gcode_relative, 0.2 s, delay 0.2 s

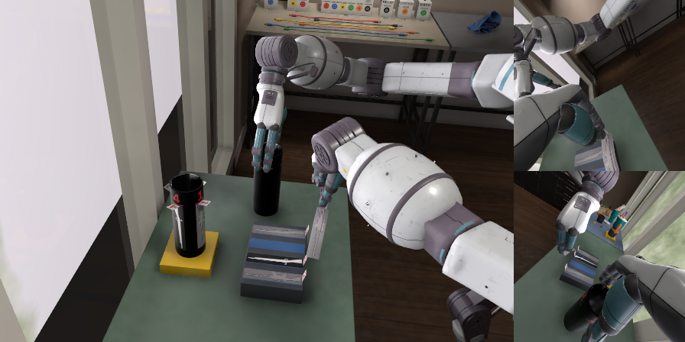R 718 -349 195, -1 0 -100, 51 86 -1, 112, tips 22 -8 153, 30 124 155, 6 124 154. L 636 -172 163, 3 -1 -100, 23 97 0, 0, tips 20 -50 153, 25 -66 155, 9 -56 79. Camera 1044 612 846, -24 -78 -58, -96 27 4

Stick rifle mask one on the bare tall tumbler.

T1 G91 G1 X-0.4 Y-0.1 Z-0.3 A0.0 B0.1 C1.2 S112.2
T2 G91 G1 X-0.4 Y-11.3 Z3.4 A-4.2 B0.9 C13.0 S0.0
